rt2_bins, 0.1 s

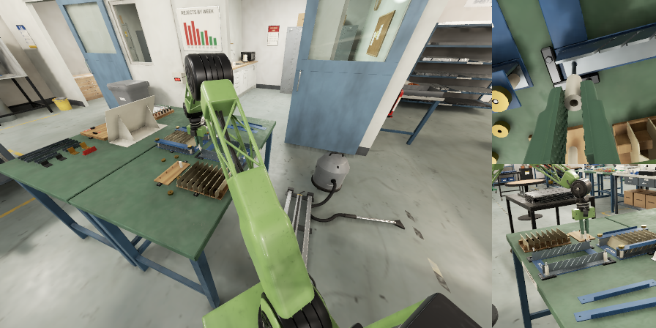R 980 18 78, 1 0 -100, -73 -68 0, 15. Base. Camera 18 156 628, 72 -35 -60, -44 -90 0

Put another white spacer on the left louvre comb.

0 128 128 121 128 128 128 255 128 128 128
